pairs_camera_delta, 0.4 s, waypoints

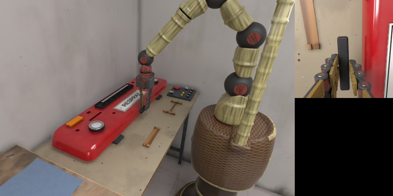R -15 42 1110, -2 89 46, -90 -22 37, 19. Base. Camera 1471, 3 -89 -46

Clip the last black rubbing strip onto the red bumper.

position x=-139 y=-1 z=-50 rotation rx=-0.3 ry=-0.2 rz=+0.4 grip=-18 | base forward=+0 left=+0 turn_left=+0.0
